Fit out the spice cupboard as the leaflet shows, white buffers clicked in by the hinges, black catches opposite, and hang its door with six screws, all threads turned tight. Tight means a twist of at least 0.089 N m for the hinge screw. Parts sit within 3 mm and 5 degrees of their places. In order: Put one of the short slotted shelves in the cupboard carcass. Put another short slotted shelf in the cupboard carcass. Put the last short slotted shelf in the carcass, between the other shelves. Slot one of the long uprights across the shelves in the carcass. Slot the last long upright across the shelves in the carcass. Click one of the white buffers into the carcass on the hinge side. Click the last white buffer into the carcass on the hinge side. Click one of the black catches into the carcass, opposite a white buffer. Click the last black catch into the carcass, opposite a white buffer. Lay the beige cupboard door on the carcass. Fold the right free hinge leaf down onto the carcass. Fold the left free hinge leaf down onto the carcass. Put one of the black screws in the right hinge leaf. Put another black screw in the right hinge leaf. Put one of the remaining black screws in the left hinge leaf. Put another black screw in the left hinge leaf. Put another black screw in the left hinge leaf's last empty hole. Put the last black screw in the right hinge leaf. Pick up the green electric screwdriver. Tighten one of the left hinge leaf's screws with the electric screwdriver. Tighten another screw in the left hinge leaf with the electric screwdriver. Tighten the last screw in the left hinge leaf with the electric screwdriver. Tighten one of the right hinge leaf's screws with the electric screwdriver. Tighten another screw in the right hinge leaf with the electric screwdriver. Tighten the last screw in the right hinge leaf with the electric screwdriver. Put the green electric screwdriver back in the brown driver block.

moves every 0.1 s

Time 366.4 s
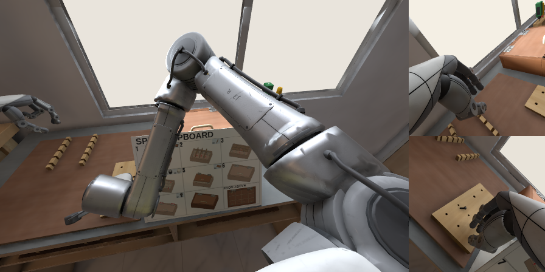C541 R434630317500600500459500591013t516536634i526565635m506564635r489544571e495529346 L368581358525596515472522407024t515470634i526430635m506430636r489456571e362575250 E470541

hold
R501499500
hold
R503500500
R506503501
R507507501
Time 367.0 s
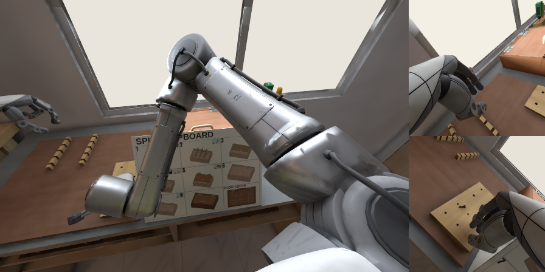C541 R435631317500600500459500591013t516536634i526565635m506564635r489544571e495530347 L368581358525596515472522407024t515470634i526430635m506430636r489456571e362575250 E470541

R505510501
R502509500
R501507500
R501504499
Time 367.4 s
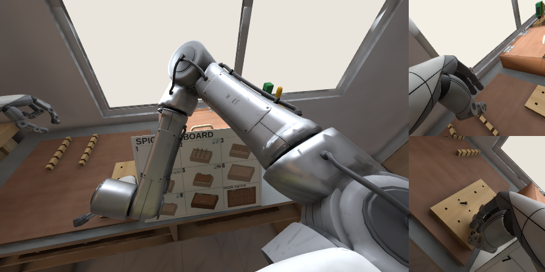C541 R435635318500600500459500591013t516536634i526565635m506564635r489544571e495533347 L368581358525596515472522407024t515470634i526430635m506430636r489456571e362575250 E470541

hold
R502500500500500500500
R502499500
hold
hold
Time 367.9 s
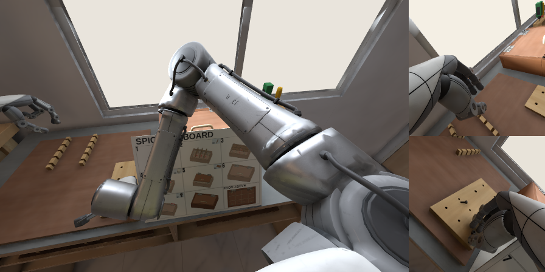C541 R435635318500600500459500591013t516536634i526565635m506564635r489544571e495534348 L368581358525596515472522407024t515470634i526430635m506430636r489456571e362575250 E470541

hold
Rt500503500i500497500m500496500
R501500499t501504500i500496500m500495500
Ri500496500m500495500
Rt501504500i500495500m500495499
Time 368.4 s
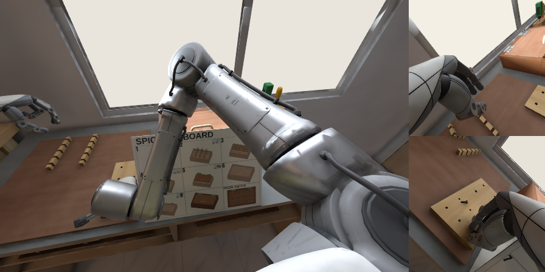C541 R435635318500600500459500591004t517540634i526561635m506559636r489544571e495534347 L368581358525596515472522407024t515470634i526430635m506430636r489456571e362575250 E470541

Ri500496500m500495499
Rt500503500i500495500m500496500
Rt500501500i499499500m500501500
Rt500502499m500501500r500500498
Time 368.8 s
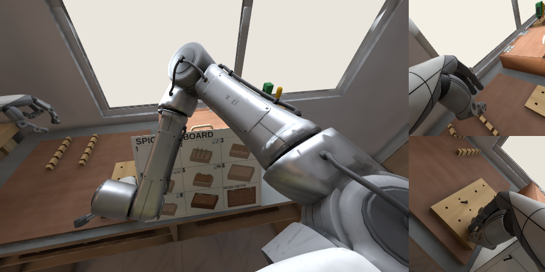C541 R435635317500600500459500591001t517541634i526558636m506557635r489544571e495534347 L368581358525596515472522407024t515470634i526430635m506430636r489456571e362575250 E470541

Rt500504499i499498499m500499499
Rr500500497
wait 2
Rt500503499
Rt500503499
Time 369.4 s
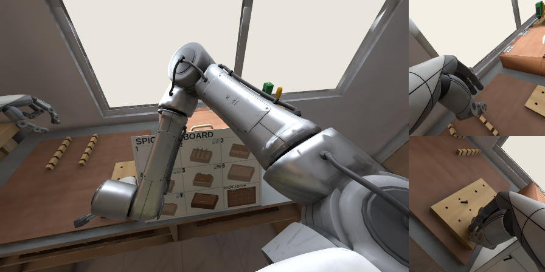C541 R435635317500600500459500591000t517541634i526558636m506556635r489544568e495534347 L368581358525596515472522407024t515470634i526430635m506430636r489456571e362575250 E470541

R501498500
R501496500
R501495499
hold
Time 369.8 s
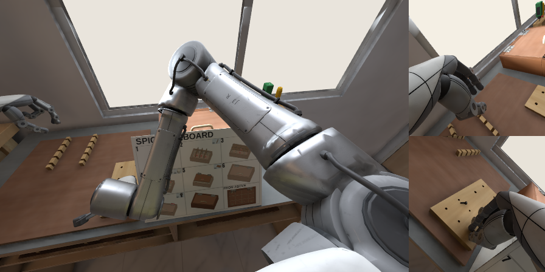C541 R435634317500600500459500591000t517542634i526558636m506556635r489544568e495533347 L368581358525596515472522407024t515470634i526430635m506430636r489456571e362575250 E470541

hold
hold
R501497500
R501493500
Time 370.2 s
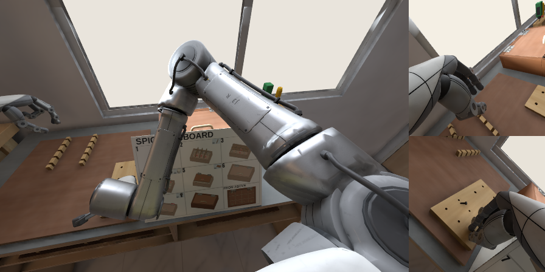C541 R435634317500600500459500591000t517542634i526558636m506556635r489544568e495533347 L368581358525596515472522407024t515470634i526430635m506430636r489456571e362575250 E470541

R498489499e499490497
R495488498
R495491498
hold
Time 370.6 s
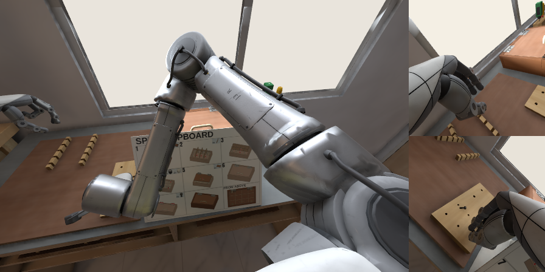C541 R433630317500600500459500591000t517542634i526558636m506556635r489544568e495529346 L368581358525596515472522407024t515470634i526430635m506430636r489456571e362575250 E470541

hold
hold
R493492499
R484483500
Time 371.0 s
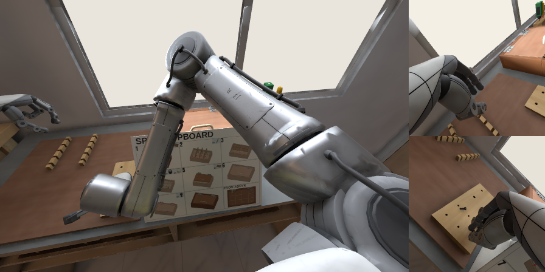C541 R432629317500600500459500591000t517542634i526558636m506556635r489544568e494528346 L368581358525596515472522407024t515470634i526430635m506430636r489456571e362575250 E470541

R480476510500501500500
R481472522t499503499m500500501
R485472532500501500500e513480502
R488472536e514481502
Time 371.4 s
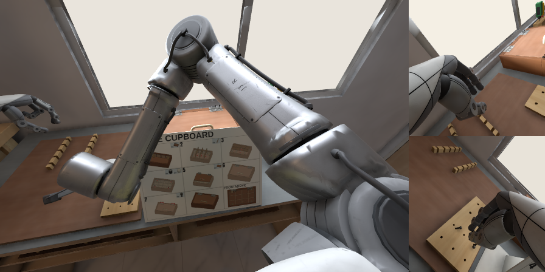C541 R424619325501600499460501592000t517542634i526558636m506556636r489544568e497521345 L368581358525596515472522407024t515470634i526430635m506430636r489456571e362575250 E470541

R489471540500502500500e516483503
R490470543t499502499m500498499e517487504
R492471546501502501500t499502499e518489505
R497472549t499502499e519490506
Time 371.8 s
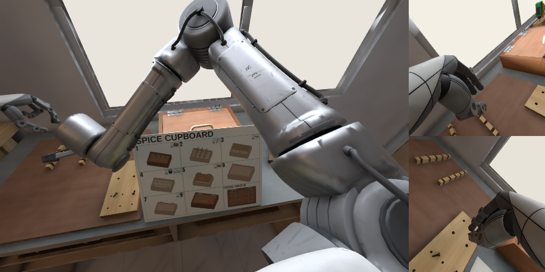C541 R419607342501600499462501593000t517542634i526558636m506556636r489544568e504513346 L368581358525596515472522407024t515470634i526430635m506430636r489456571e362575250 E470541

R503475550501502501500t499503499m500499499e520493507
R509478550e520495507
R515482550500502500500t500501500
R521485549
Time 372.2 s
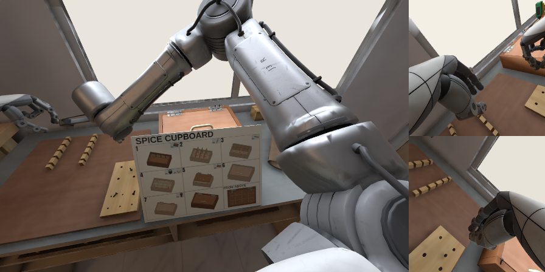C541 R422598363501600499464501593000t517544633i525557635m506555635r489544568e513510349 L368581358525596515472522407024t515470634i526430635m506430636r489456571e362575249 E470541

R528490547
R533494545501501501500e531503510
R538499542e532503509
R541501540501501500500
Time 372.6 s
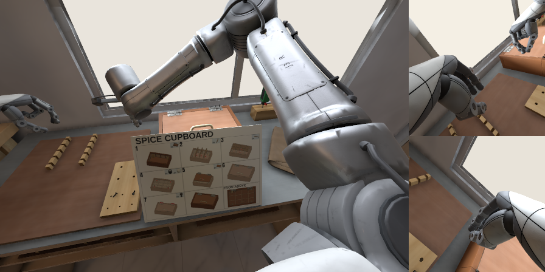C541 R434595382500600500465500594000t517544633i525557635m506555635r489544568e527510353 L368581358525596515472522407024t515470634i526430635m506430636r489456571e362575249 E470541

R543503538
R543504536500501500500e533508507
R543505535e531507505
R543505535500501500500e530506503
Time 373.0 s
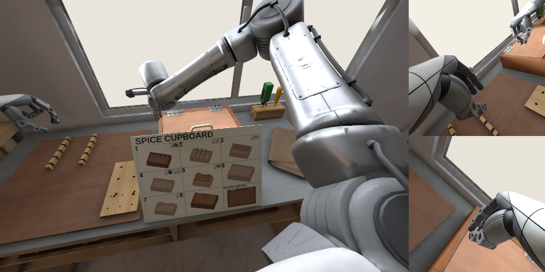C541 R451597398500600500466500594000t517544633i525557635m506555635r489544568e542512356 L368581358525596515472522407024t515470634i526430635m506430636r489456571e361575249 E470541

R544505536500502500500e529509503
R544505536e527509502
R543504536e525509501
R543504536e522509501
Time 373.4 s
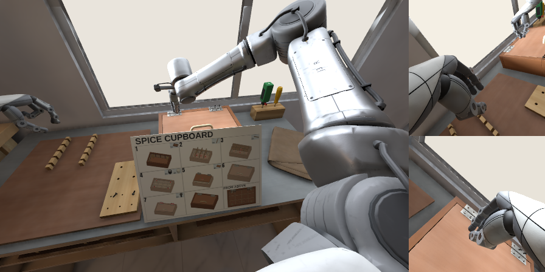C541 R469600413500600499468501595000t517544633i525557635m506555635r489544568e555515356 L368581358525596515472522407024t515470634i526430635m506430636r489456571e361575249 E470541

R543505535501501500500e518509501
R543504535e517508500
R542505535e514509500
R542504535500501500500e511510501
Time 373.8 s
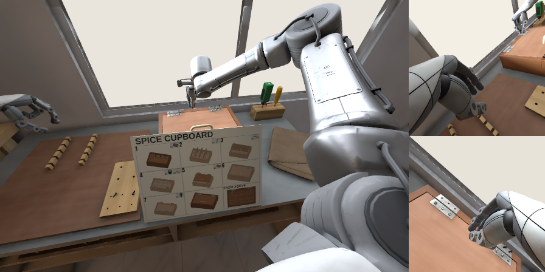C541 R486602428500600500468500595000t517544633i525557635m506555635r489544568e563518356 L368581358525596515472522407024t515470634i526430635m506430636r489456571e361575249 E470541

R540505533e508510501
R538505531501501500500e505510502
R532506527501501500500
R528508522
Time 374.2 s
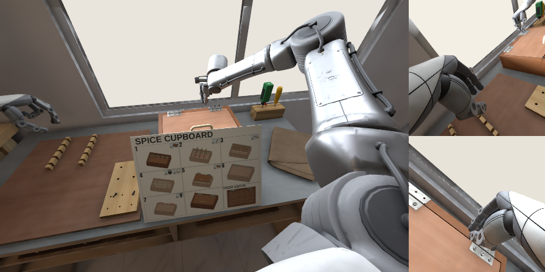C541 R501605442500600499470501595000t517544633i525557635m506555635r489544568e567521356 L368581358525596515472522407024t515470634i526430635m506430636r489456571e361575249 E470541

R521511516
R516512512501501500500
R509513506
R504513502
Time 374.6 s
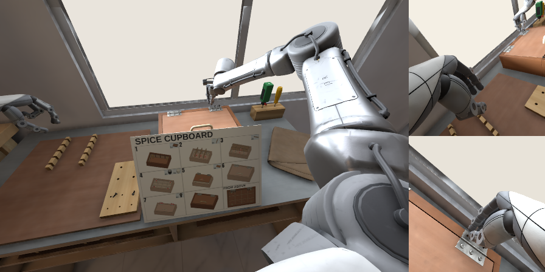C541 R508610448500600500470500596000t517544633i525557635m506555635r489544568e568526357 L368581358525596515472522407024t515470634i526430635m506430636r489456571e361575249 E470541

R501508499
hold
hold
hold
hold
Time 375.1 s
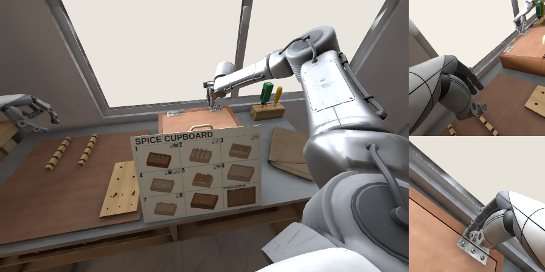C541 R509613448500600500471500596000t517544633i525557635m506555635r489544568e567527358 L368581358525596515472522407024t515470634i526430635m506430636r489456571e361575249 E470541

hold
hold
R498498498
hold
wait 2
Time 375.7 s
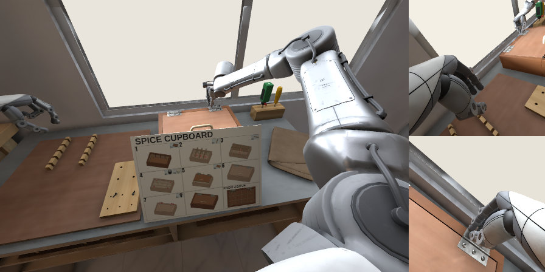C541 R508612448500600500471500596000t517544633i525557635m506555635r489544568e567527358 L368581358525596515472522407024t515470634i526430635m506430636r489456571e361575249 E470541

R498489493
R496479489e500486496
R495474487
R495478488
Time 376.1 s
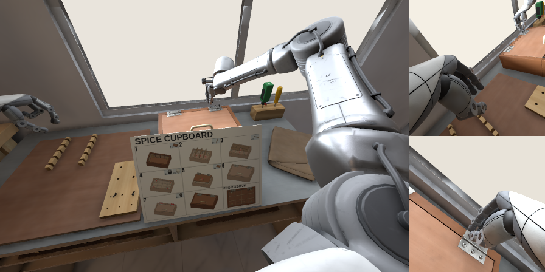C541 R507606445500600500471500596000t517544633i525557635m506555635r489544568e569522356 L368581358525596515472522407024t515470634i526430635m506430636r489456571e361575249 E470541

R497487492
hold
hold
R500499499
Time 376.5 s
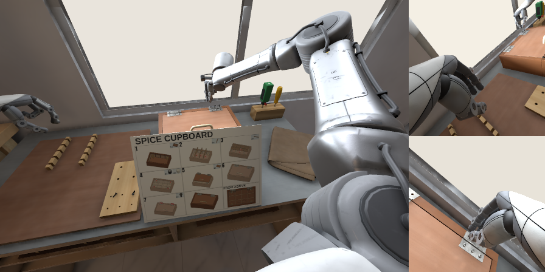C541 R506603443500600500471500596000t517544633i525557635m506555635r489544568e570521355 L368581358525596515472522407024t515470634i526430635m506430636r489456571e361575249 E470541

hold
Rt499495501i501508502m500497497
Rt496479504i500525505m499489484
Rt494465503i495543502m499487463r500500501
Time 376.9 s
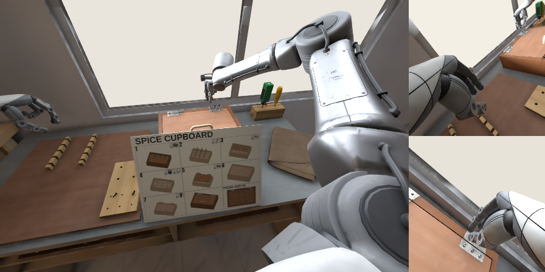C541 R506603443500600500471500596005t516537635i526566638m506550629r489544568e570521355 L368581358525596515472522407024t515470634i526430635m506430636r489456571e361575249 E470541

Rt493456499i492542498m500495455r500500503
Rt495466496i495525496m501503465
Rt497480496i495517495
Rt499492498m501503494
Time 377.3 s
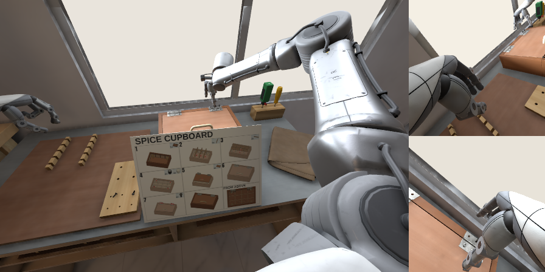C541 R506603443500600500471500596066t509493634i519604637m506546582r489544571e570521355 L368581358525596515472522407024t515470634i526430635m506430636r489456571e361575249 E470541

hold
R499499497500499500500t501503500i499503499
R492498489500494500500t501507501i499498500
R485497480500487500500t502510500i500495499
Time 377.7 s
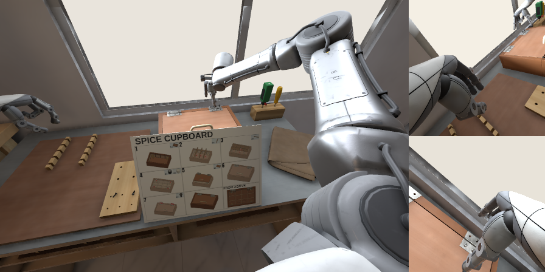C541 R505603442500600500467500595066t509494634i516606636m507547580r489544571e570520355 L368581358525596515472522407024t515470634i526430635m506430636r489456571e361575249 E470541

R479497472500483500500t502510500i500493499
R477497469500481500500t502510499
R475497468500480500500t502510496i500494499e497494499
R475497468499480500500t503510493i500492497
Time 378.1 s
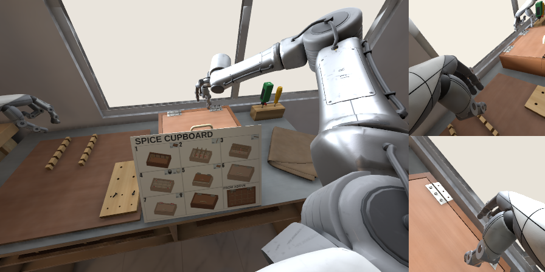C541 R496602430501600501444500583049t512508633i516597635m507547580r489544571e572518354 L368581358525596515472522407024t515470634i526430635m506430636r489456571e361575249 E470541

R475497468499480500500t503510490i500490493
R475498468499480500500t503510492i500490490
R476498468500480501500t502510495i500491491
R475499468500480501500t501508498i500491495e490498502
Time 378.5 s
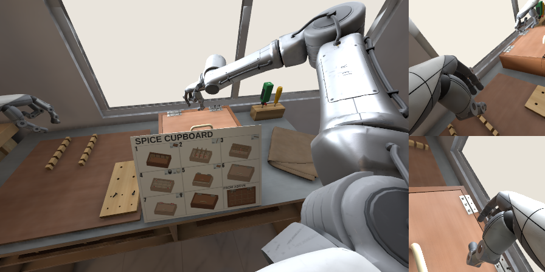C541 R485601418500600501423500563028t515521623i517583625m507547580r489544571e572517353 L368581358525596515472522407024t515470634i526430635m506430636r489456571e361575249 E470541

R476500468499480500500i501490499
R475500468499480500500i501489500
R475501468499480500500t500502500i500495500
R476503468500481500500t501503501i501495500
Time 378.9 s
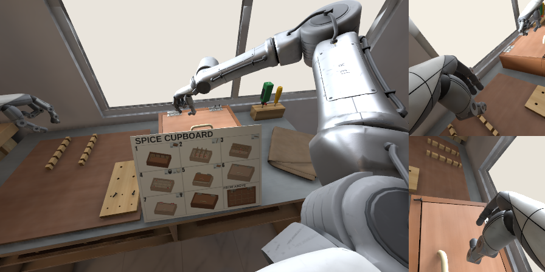C541 R475602405500600500408500539018t516525622i518572624m507547580r489544571e569516354 L368581358525596515472522407024t515470634i526430635m506430636r489456571e361575249 E470541

R476503468500481500500t501506501i501496500
R476503469500481500500t501504500e485510507
R476504470499480500500t501505500i500498500e483510507
R477504470499481500500t500505498i500495498m500500499
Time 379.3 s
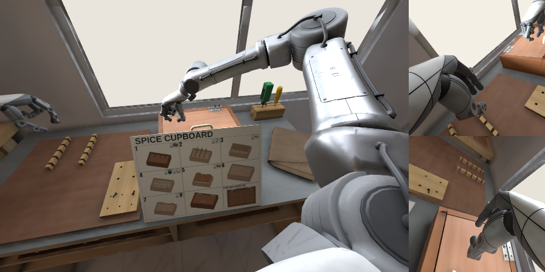C541 R465603393500600501401500512011t516531622i518568624m507547580r489544571e564519356 L368581358525596515472522407024t515470634i526430635m506430636r489456571e361575249 E470541

R477505470499481500500t500502500i499500500m500500501
R478505471500482500500i500501500m500500501
R481509475500484500500m500500501
R485512480500488501500
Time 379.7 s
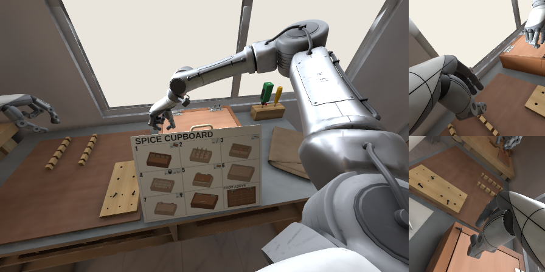C541 R456606382501600501401501487009t517533622i518568624m507547581r489544571e558525359 L368581358525596515472522407024t515470634i526430635m506430636r489456571e361575249 E470541

R492516488499493501500
R497516494e490512504
R500510498500499500500
hold
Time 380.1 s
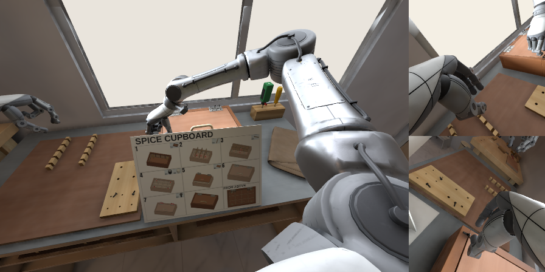C541 R453613378500600500402500480009t517533622i518568624m507547581r489544571e555529360 L368581358525596515472522407024t515470634i526430635m506430636r489456571e361575249 E470541

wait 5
R501499499
hold
R502499499
hold
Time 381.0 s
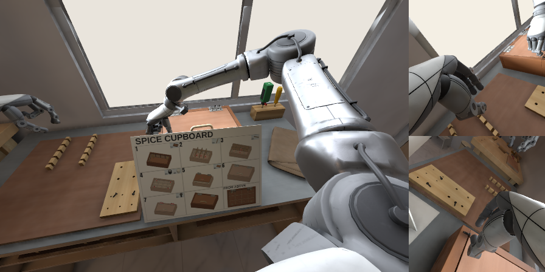C541 R454613379500600500402500480009t517533622i518568624m507547581r489544571e555529360 L368581358525596515472522407024t515470634i526430635m506430636r489456571e361575249 E470541

hold
hold
R501504499
R501508499
R500510499
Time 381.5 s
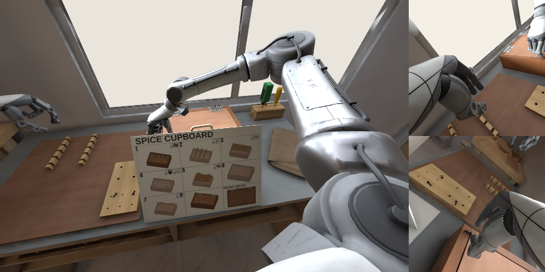C541 R454615379500600500402500480009t517533622i518568624m507547581r489544571e555530360 L368581358525596515472522407024t515470634i526430635m506430636r489456571e361575249 E470541

R500509499
R500507499
R501505499
R501504499
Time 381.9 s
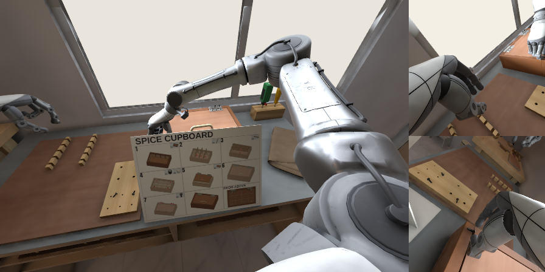C541 R454618379500600500402500480009t517533622i518568624m507547581r489544571e554532361 L368581358525596515472522407024t515470634i526430635m506430636r489456571e361575249 E470541

R501504499
R501503499
hold
hold
Rt501504500i500497500
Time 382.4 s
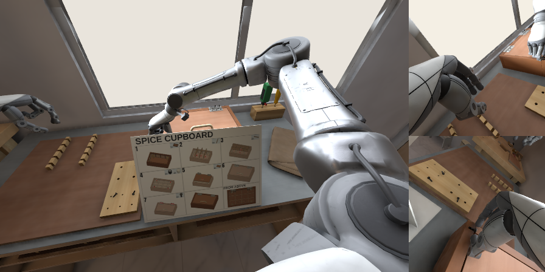C541 R454619379500600500402500480009t517533622i518568623m507547581r489544571e554533361 L368581358525596515472522407024t515470634i526430635m506430636r489456571e361575249 E470541

Rt501505500i500496500
Rt501505500
Rt501505500i500496501
Rt501505500i501496501
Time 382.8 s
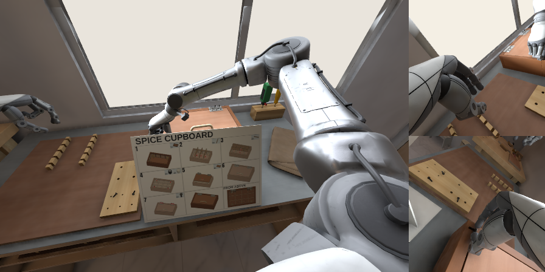C541 R454619379500600500402500480002t518538622i519565623m507547580r489544571e554533361 L368581358525596515472522407024t515470634i526430635m506430636r489456571e361575249 E470541

Rt501505500i501496501
Rt501505500i501495500
Rt500501499i500498499
Rt500504498i500496498m500500498r500500499
